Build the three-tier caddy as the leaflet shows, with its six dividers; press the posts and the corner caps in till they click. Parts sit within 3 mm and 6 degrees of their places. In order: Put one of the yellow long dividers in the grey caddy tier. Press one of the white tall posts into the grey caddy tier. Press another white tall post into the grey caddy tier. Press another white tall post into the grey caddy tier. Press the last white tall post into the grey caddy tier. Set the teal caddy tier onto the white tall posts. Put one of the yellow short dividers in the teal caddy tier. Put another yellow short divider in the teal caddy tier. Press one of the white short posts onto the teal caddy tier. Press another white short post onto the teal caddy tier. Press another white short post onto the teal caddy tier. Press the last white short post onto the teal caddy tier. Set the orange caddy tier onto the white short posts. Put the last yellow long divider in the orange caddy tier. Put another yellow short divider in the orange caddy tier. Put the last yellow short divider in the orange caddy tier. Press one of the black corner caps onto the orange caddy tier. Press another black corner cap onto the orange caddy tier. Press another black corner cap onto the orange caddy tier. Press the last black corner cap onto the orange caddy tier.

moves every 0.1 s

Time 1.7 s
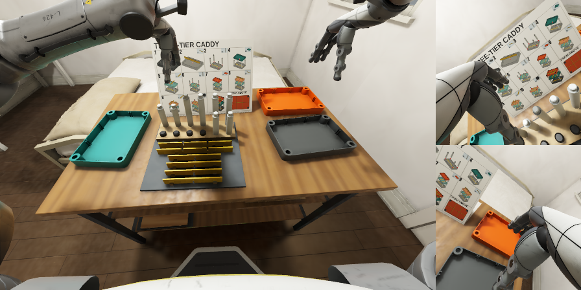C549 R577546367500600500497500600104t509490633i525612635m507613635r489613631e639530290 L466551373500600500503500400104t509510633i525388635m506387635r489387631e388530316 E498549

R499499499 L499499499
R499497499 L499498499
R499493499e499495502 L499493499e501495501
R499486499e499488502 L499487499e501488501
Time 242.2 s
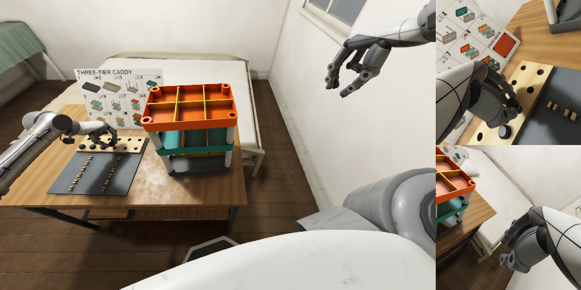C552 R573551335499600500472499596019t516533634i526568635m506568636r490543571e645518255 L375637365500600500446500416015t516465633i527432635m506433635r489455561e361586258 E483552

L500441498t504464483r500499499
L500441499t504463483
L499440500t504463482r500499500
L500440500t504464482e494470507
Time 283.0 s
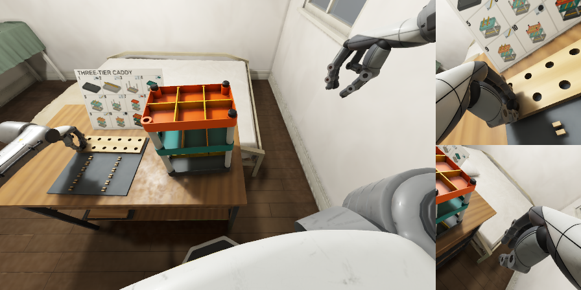C552 R573551335499600501472499596019t516533634i526568635m506568636r490543571e645519255 L336646366500600500512500401019t515469636i526433636m507433636r489457571e359584256 E483552

L500502499t502479492i498510496m499509495r500500498
Lt504466484i497516493m499515492r500500497
Lt505462482i497518493m499516492r500500497
Lt505461482i497519493m499517492r500500497
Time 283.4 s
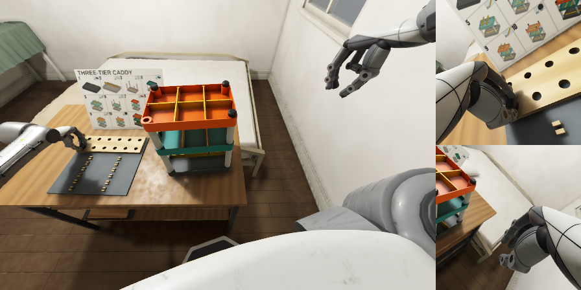C552 R573551335499600501472499596019t516533634i526568635m506568636r490543571e645518255 L336647366500600500512500401016t516467633i526434635m506434634r489457568e359584256 E483552

Lt504462483r500500497
Lt504463483i497520492r500500497
Lt504463483m501517492r500499497
L500498499t504463483r500499497
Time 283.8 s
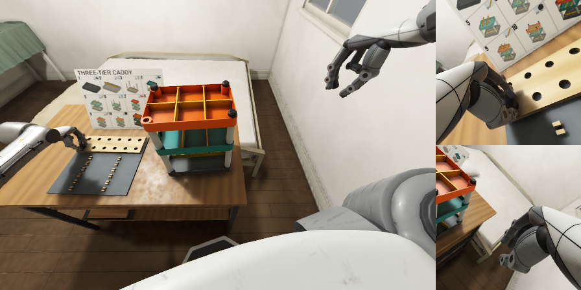C552 R573551335499600501472499596019t516533634i526568635m506568636r490543571e645518255 L336646366500600500512500401016t516466634i527434635m505435634r489456564e359584256 E483552

L500489499t504463483r500499497
L503478498500501500500t504463483r500499497
L514468495500506500500t504463483
L528465491499511500500t504463483r500499499
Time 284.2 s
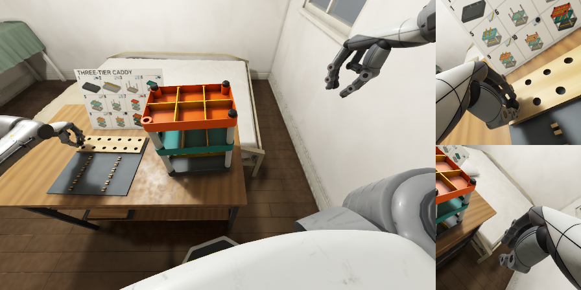C552 R573551335499600500472499596019t516533634i526568635m506569636r490543571e645519255 L340638365499600500507500400016t516466634i527434635m506434635r489455561e357581254 E483552

L538464488499515500500t504463483i495520492r500499499
L543465487499518499500t504463483e490481488
L545467486499519499500t504463483e491480490
L545467486499519499500t504463483i497521492
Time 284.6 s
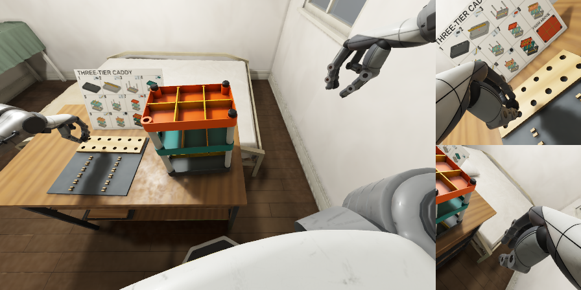C552 R573551335499600500472499596019t516533634i526568635m506568636r490543571e645519255 L357624360499600499482499402016t516466634i525433635m506434635r489454560e352574248 E483552

L546467486499518499500t504463483
L546467486499518499500t504463483
L546467486499519499500t504463483
L546467486499519499500t504463483
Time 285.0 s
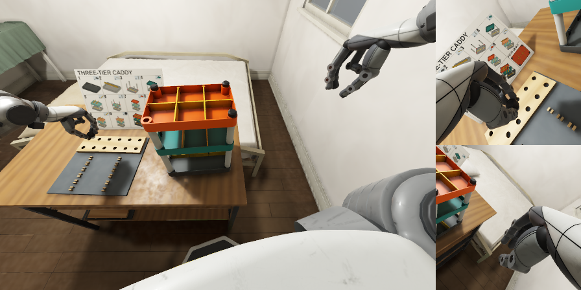C552 R573551335499600500472499596019t516533634i526568635m506568636r490543571e645519255 L376611354498600499458499409016t516466634i527434635m506434635r489454560e350568246 E483552

L545467486499519499500t504463483
L545467486499518499500t504463483
L546466486499518499500t504463482
L546466486499519499500t504463482
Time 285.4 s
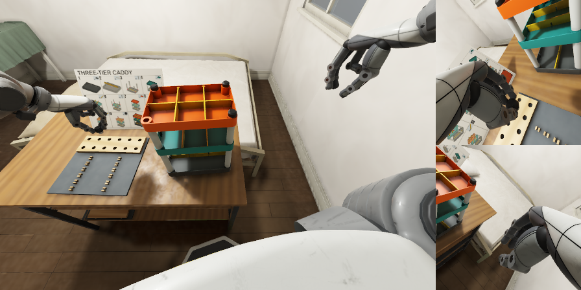C552 R573551335499600500472499596019t516533634i526568635m506568636r490543571e645518255 L394598349498600499436498423016t516466633i527434635m506434635r489454560e350562249 E483552

L546467486499519499500t504463483
L546467487499519499500t504463483i495521491
L546467486499519499500t504463483
L546466486499518499500t504463483
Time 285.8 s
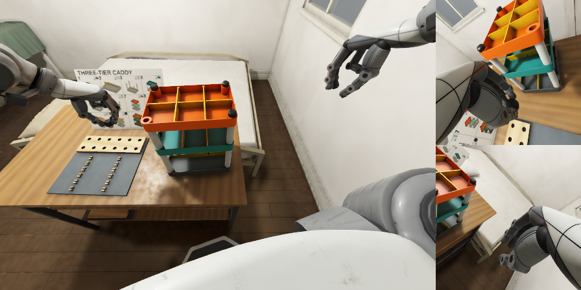C552 R573551335499600500472499596019t516533634i526568635m506568636r490543571e645518255 L413585344498600499418498442016t516466633i526433635m506434635r489454560e352558256 E483552

L546466486500518500500t504463483
L546467486500519500500t504463483m500517492
L546467486499519500500t504463483
L546468486499518499500t504463483
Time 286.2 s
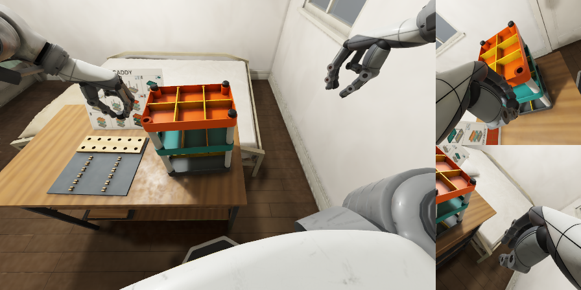C552 R573551335499600501472499596019t516533634i526568635m506568636r490543571e645518255 L431571338497600500406497465016t516466633i526434635m508434635r489454560e356553268 E483552

L546469486499518499500t504463483e518485533
Re499499502 L545475486499518500500t504463483e520486532
L536488488500515500500t504463483
L523502492500510499500t504463483
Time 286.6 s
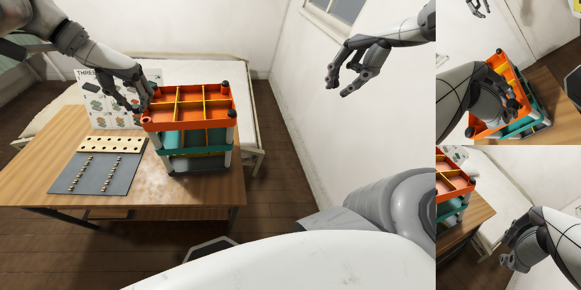C552 R573551335499600500472499596019t516533634i526568635m506568636r490543571e645518255 L447564333496600500401496487016t516466633i526434635m508434635r489454560e363547280 E483552

L510507495t504463483
Lt504463483
L500500498500500500500t504463483
Lt504463483
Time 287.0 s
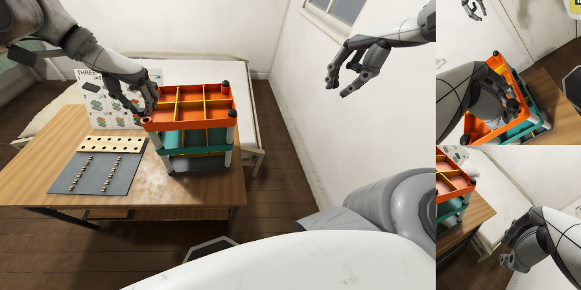C552 R573551335499600500472499596019t516533634i526568635m506568636r490543571e645518255 L449566333497600500401497489016t516466633i526434635m508434635r489454560e365549282 E483552

L500499499500501499500t504463483
L498501500501501496500t504463483
L496504501501500493500t504463483
L496506500501500494500t504463483
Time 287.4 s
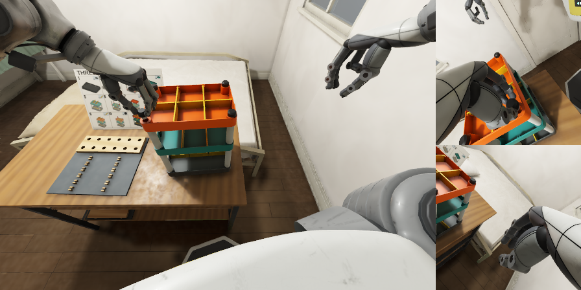C552 R573551335499600500472499596019t516533634i526568635m506568636r490543571e645518255 L449567333503600501401503490016t516466633i526434635m508434635r489454560e364551280 E483552

L498506499t504463483
L500508498t504463483
L501510498t504463483
L500507498t504463483
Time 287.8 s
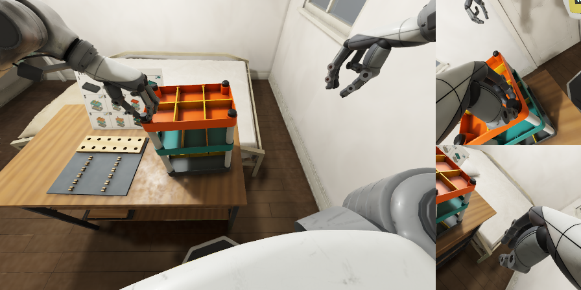C552 R573551335499600500472499596019t516533634i526568635m506568636r490543571e645518255 L449570333504600501401504490016t516466633i526434635m508434635r489454560e363554279 E483552

Lt504463483
Lt504463483
Lt504463483i496522491
Lt504463483
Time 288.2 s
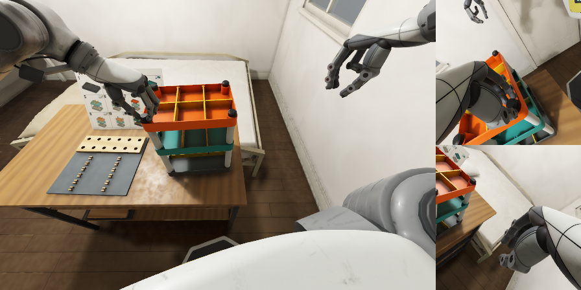C552 R573551335499600500472499596019t516533634i526568635m506568636r490543571e645518254 L449571333504600501401504490016t516466633i528434635m508434635r489454560e363555279 E483552

Lt504463483
L499499498t504463483
Lt504464483m498517492
Lt505464484
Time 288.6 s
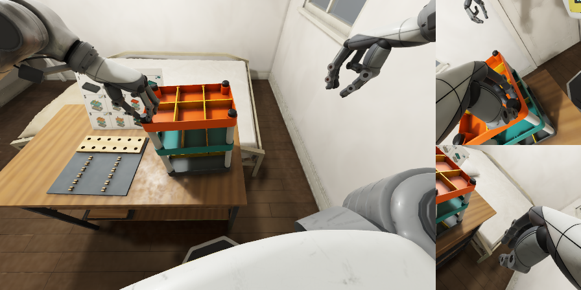C552 R573551335499600500472499596019t516533634i526568635m506568636r490543571e645518254 L449571333504600501401504490016t516466633i529435635m508434635r489454560e363555278 E483552

Lt505465484
Lt505465484
Lt505465484m498516492
L499502498t505465484
L499507498t505465484
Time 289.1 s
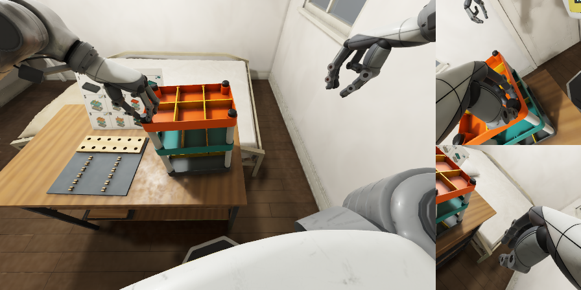C552 R573551335499600500472499596019t516533634i526568635m506568636r490543571e645518254 L449571333504600501401504490015t516466633i529435635m506434635r489454560e363555278 E483552

L499510498t505464484i493521491m500517492
L499512498t506463483i493522490
L499513499t504463483i495519492m499518491
Lt504463483i497520492
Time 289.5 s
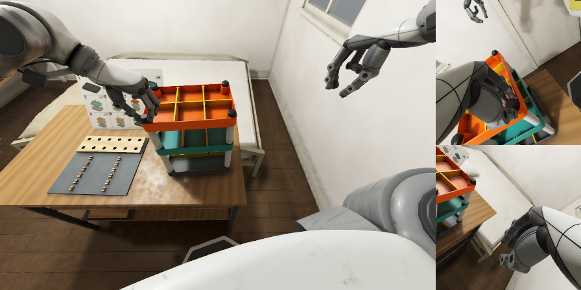C552 R573551335499600501472499596019t516533634i526568635m506568636r490543571e645518255 L449572334505600502401505490016t516467633i525434635m506435634r489454560e363556279 E483552

L498509499t504463483
L499503499t504463483m501517492
L499500499t504464483
L499500499t504464483
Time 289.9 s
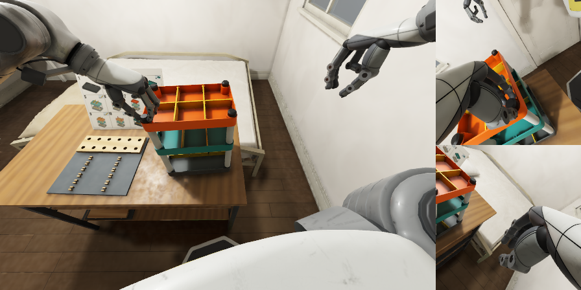C552 R573551336499600500472499596019t516533634i526568635m506568636r490543571e645518255 L449571333504600501401504490015t516466633i526433635m505435634r489454560e363556278 E483552

Lt504464483
Lt504464483
Lt504464484m500518491
Lt502481494i498511497m500509496
Lt500500499i500500501m501500500
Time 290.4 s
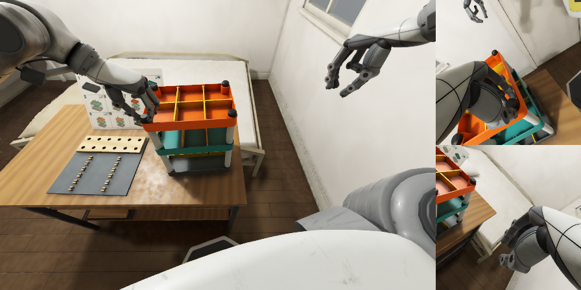C552 R573551335499600501472499596019t516533634i526568635m506568636r490543571e645518255 L449571333504600501401504490016t516466633i526433636m505435635r489454560e363556278 E483552

Lt500501500i500499500m501499500
hold
Lt500499500i500499500m500499500
Lt500500499i500499500
Lt499504500i500495500m499495500r500500501
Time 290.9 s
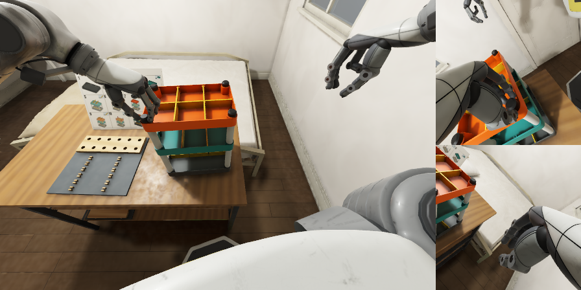C552 R573551335499600500472499596019t516533634i526568635m506568636r490543571e645518255 L449571333504600501401505490021t515469633i526431636m505432635r489454560e363556278 E483552

Lt499508500i499490499m500490500r500502505
Lt498510501i499486499m501486500r500501506
Li499486499m502491500r500501506
Li500494500r500501506
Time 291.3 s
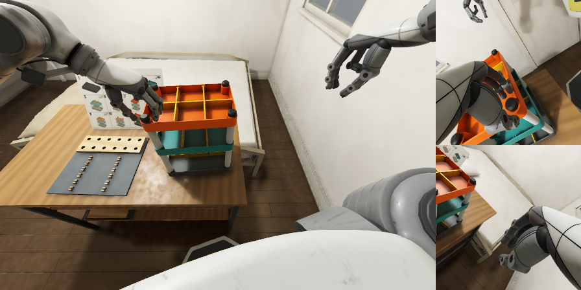C552 R573551335499600500472499596019t516533634i526568635m506568636r490543571e645518255 L449572333504600501401504490045t514479634i525416634m507419635r489455567e363556278 E483552

Li500501501r500501505
Li500504501
hold
L499492498
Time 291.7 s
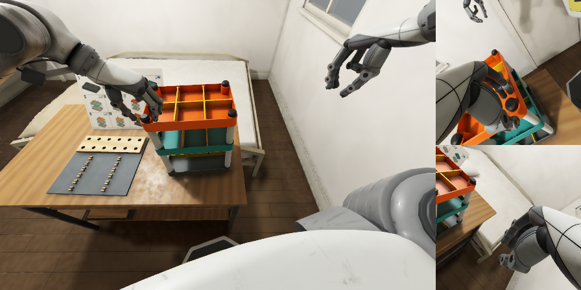C552 R573551335499600500472499596019t516533634i526568635m506568636r490543571e645518255 L449572333504600501401504490044t514480634i525419635m507419635r489456571e363556278 E483552

L499481498
L499468498
L498460497
L492460492
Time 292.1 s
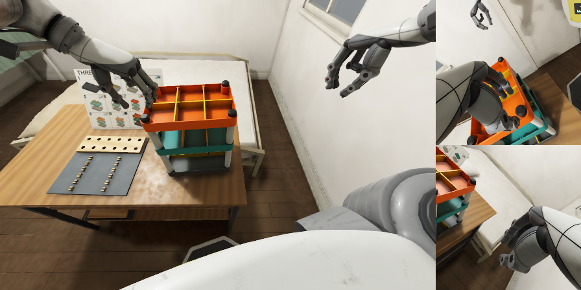C552 R573551335499600500472499596019t516533634i526568635m506568636r490543571e645518254 L448558333504600501401504490044t514479634i525419635m507419635r489456571e364549280 E483552

L481467484
L471476476
L466484472
L465488471
